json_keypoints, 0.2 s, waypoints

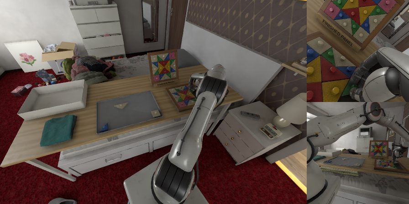R 547 -614 47, 6 0 -100, 99 -10 6, 6, tips 21 52 176, 34 79 178, 9 79 178, -14 58 86, -31 57 77. Base. Camera 11 113 728, 60 -35 -72, -50 -86 0
{"arm": {"points": [539.8, -614.6, 167.0, 534.5, -613.1, 46.5, 559.9, -615.6, 48.1], "thumb": [21.0, 52.3, 176.5], "index": [33.6, 79.2, 178.2], "middle": [8.9, 79.1, 177.9], "ring": [-14.3, 58.3, 85.7], "little": [-30.9, 57.4, 77.5]}, "base": [0.0, 0.0, 0.000]}

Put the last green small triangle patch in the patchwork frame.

{"arm": {"points": [540.4, -613.4, 164.6, 537.9, -612.3, 44.2, 557.8, -614.3, 45.4], "thumb": [21.0, 54.3, 176.0], "index": [33.3, 77.6, 177.8], "middle": [8.8, 77.9, 177.8], "ring": [-14.7, 58.7, 85.0], "little": [-30.4, 57.3, 77.5]}, "base": [-0.1, 0.0, 0.000]}
